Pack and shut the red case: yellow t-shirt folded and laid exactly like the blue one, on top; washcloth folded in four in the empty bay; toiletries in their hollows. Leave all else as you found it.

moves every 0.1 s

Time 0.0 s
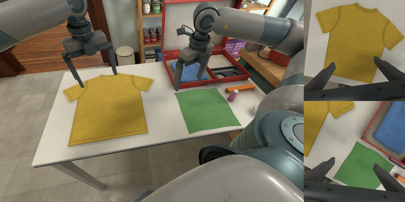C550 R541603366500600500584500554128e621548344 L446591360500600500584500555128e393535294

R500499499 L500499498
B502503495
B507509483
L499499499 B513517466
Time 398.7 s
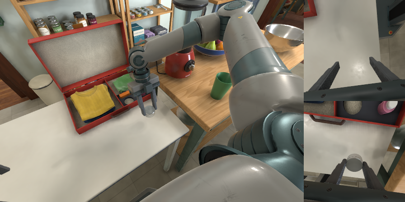C549 R496633351515596478583500555053e567541372 L387622269500600500555500417100e341532201

R465497535
R464498536
R464498537
R464499537
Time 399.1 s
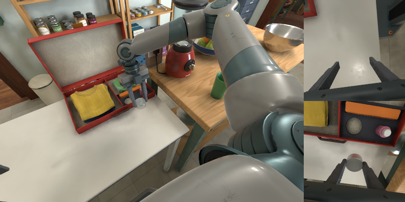C549 R485632363515596478583500555053e557540374 L387621269500600500555500417100e341531201

R465500536
R467499533
R471499529e467503500
R475502525
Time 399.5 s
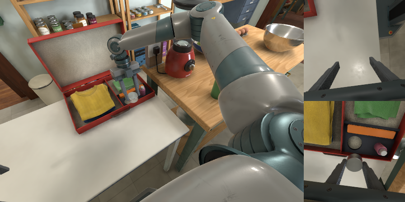C550 R475632372515596478583500555053e546542374 L387621269500600500555500417100e341531201

R479504522
R483508518
R486511515
R491514510
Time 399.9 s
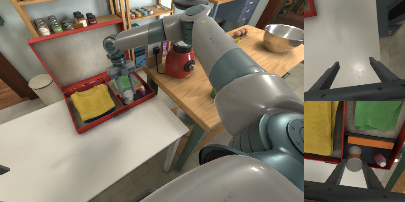C550 R469636379515596478583500555053e538544374 L387622269500600500555500417100e341532201

R494515506
R497516503
R499516502
R500512501
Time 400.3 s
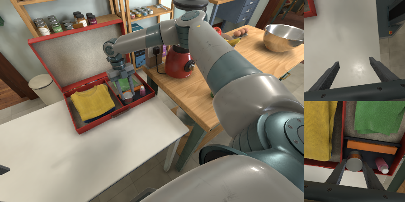C550 R467641380515596478583500555053e536548374 L387621269500600500555500417100e341532201

hold
hold
R501500499
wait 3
R501502499
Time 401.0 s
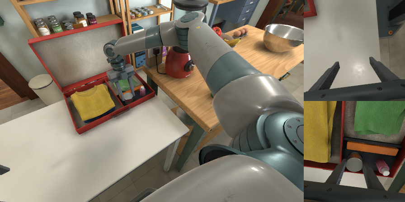C550 R467642381515597478583500555053e535549374 L387621269500600500555500417100e341532201

R501505499
R501507499
R501507499
R501506500
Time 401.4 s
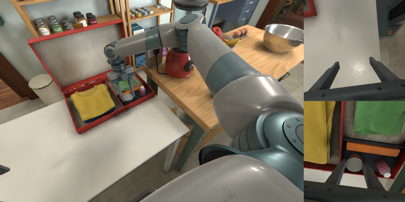C550 R467644381515597478583500555053e535550374 L387621269500600500555500417100e341532201

R501505500
R501505500e497501499
R501504499
R501504499
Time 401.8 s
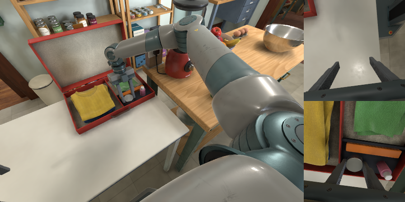C550 R467647381515597478583500555053e535551374 L387622269500600500555500417100e341532201

R501503499
R501503499
R501502500
hold
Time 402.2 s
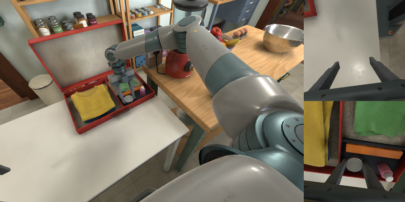C550 R467648381515597478583500555053e534552374 L387622269500600500555500417100e341532201

hold
hold
R501499499500500500510
R501499499500500500509
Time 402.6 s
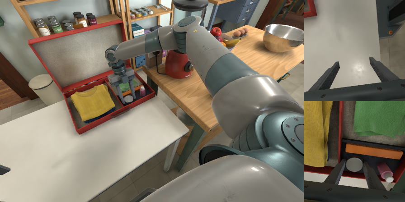C550 R467648381515597478583500555063e534552374 L387622269500600500555500417100e341532201

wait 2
R501498499
R501492500
R500485500
R500478502
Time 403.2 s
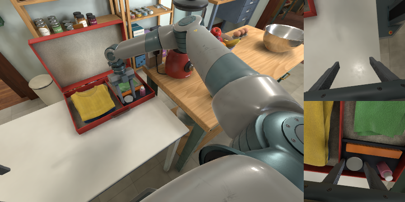C550 R467647381515597478583500555062e534551374 L387622269500600500555500417100e341532201

R499475502
R498472503
R497470503500500501503
R496467504502500502500e501480499
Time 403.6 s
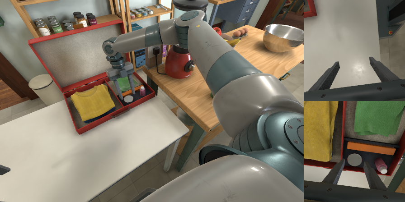C550 R467640382514597478583500555063e535547374 L387622269500600500555500417100e341532201

R495464506504500503500
R492462507506500504500
R489459508507500504500
R486457509507500504500
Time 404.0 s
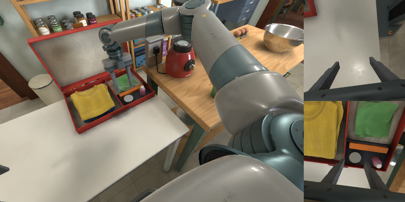C550 R464626384511598484583500555065e537538374 L387621269500600500555500417100e341531201

R484455511507500504503
R481454512507500505500
R480454513507500505500e491475495
R479454513507500505500
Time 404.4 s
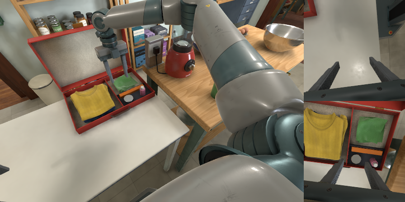C550 R459614387507599490583500555068e536531372 L387621269500600500555500417100e341531201

R479454513507500505503
R479455514508500505500
R478455516509500506500
R476454517510500507500
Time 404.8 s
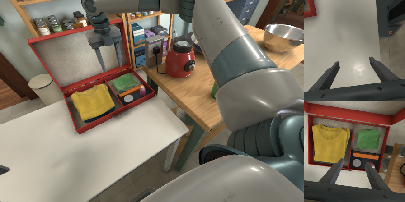C549 R451598393501600500584500555071e533524371 L387621269500600500555500417100e341531201

R475454518510500507500e487478492
R473453520511500507500e485478491
R472454521511500507503e483479490
R471455522511500508500e482483491
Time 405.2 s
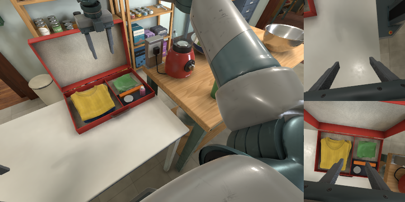C549 R442584399493599511583500555074e529517368 L387621269500600500555500417100e341531201

R472458522511500508500e482485491
R473461523511500508500e482487492
R474465522511500507500e483489492
R475469523510500507500e483491492
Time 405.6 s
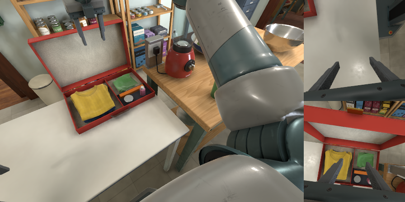C549 R433572406486596522584500555074e525512365 L387621269500600500555500417100e341531201

R475471522509500506503e481495492
R477474523509500506500e480496493
R476475522509500506500
R478478523509500506500
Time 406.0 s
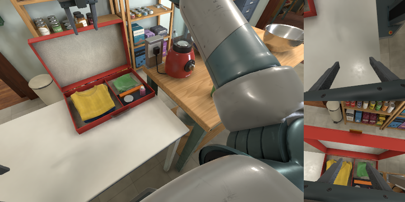C549 R425563414479593531583500555077e519509363 L387621269500600500555500417100e341531201

R478480522508500506500
R480484522508500506500
R481489522508500505500
R483493521508500505500
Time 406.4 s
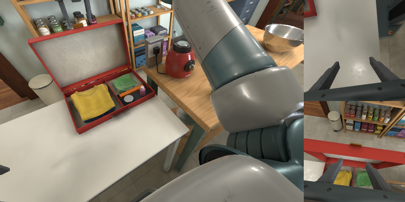C549 R419559420475589538583500555077e514510361 L387621269500600500555500417100e341531201

R485496520507500504500
R486498519506500504500
R487500518505499504500
R489503518505499504500
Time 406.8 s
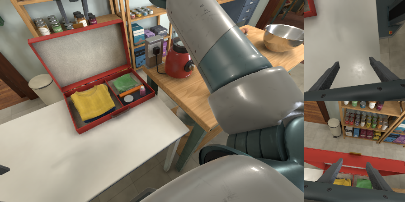C549 R413558427471585544583500555077e510512361 L387621269500600500555500417100e341531201

R490504516504500503500e487509496
R494503512503500502500
R497501506
hold
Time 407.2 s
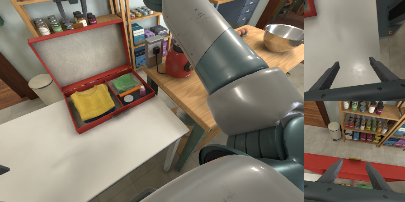C550 R410559431468582547583500556077e507514360 L387621269500600500555500417100e341531201

hold
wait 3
R503499499
hold
hold
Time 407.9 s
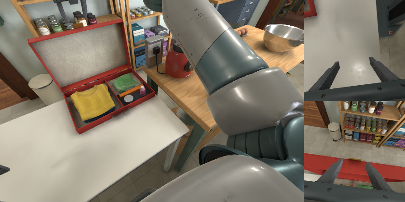C549 R410559432468582547583500556077e507514360 L387621269500600500555500417100e341531201

hold
hold
R501503502
R499507505500500500497
R497510507
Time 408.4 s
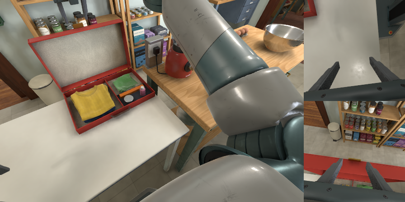C549 R410560432468582547583500556077e507514360 L387621269500600500555500417100e341531201

R496512508
R496512507
R497512507
R497511507501500501497
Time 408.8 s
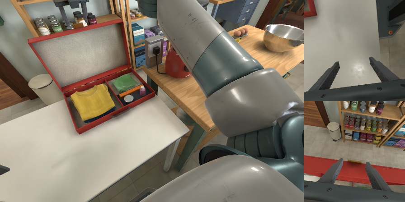C550 R408563435468582547583500556074e503518360 L387621269500600500555500417100e341531201

R497512507501500501496
R497512508
R497511507500500500500
R498508505
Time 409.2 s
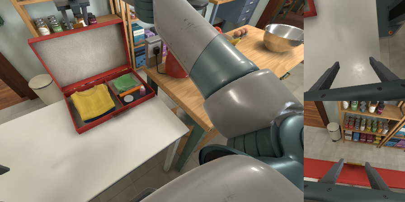C550 R407568438468582548583500556070e500521360 L387621269500600500555500417100e341531201

hold
hold
R502500500500500500460
R502500500500500500460
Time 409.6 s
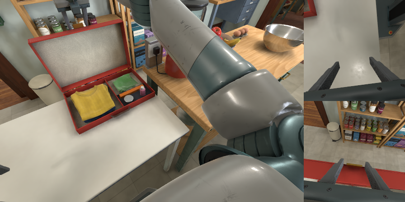C549 R406569439468582548583500556060e499522359 L387621269500600500555500417100e341531201

R502500500500500500460
R502500499500500500490
R502500499500500500490
R502500499500500500490
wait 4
R503500497
R505499495501500501500
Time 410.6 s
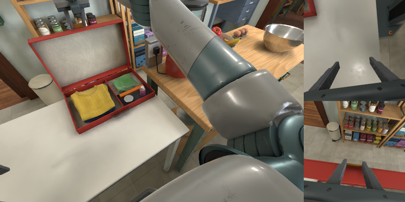C549 R406569438468582548583500556050e499522359 L387621269500600500555500417100e341531201

R507498491
R510497488
R512496483
R515496480500500500500e524488506
